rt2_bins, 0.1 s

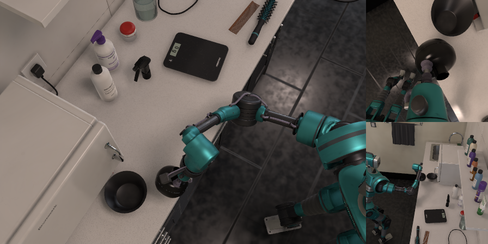R 541 -214 144, 46 11 -88, 48 -87 14, 0. Camera 560 48 1220, -8 -38 -92, -97 25 -3

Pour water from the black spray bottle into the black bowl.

0 144 132 130 136 123 116 255
